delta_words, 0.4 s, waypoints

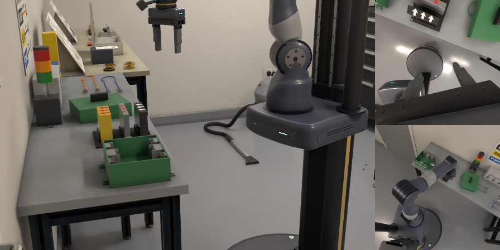R -67 248 1488, 1 100 0, -78 0 62, 69. Base. Camera 493, -1 32 95, 100 2 0

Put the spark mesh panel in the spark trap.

R left 70 down 51 near 68 ccw 28 tipleft 1 close 35 B500500500
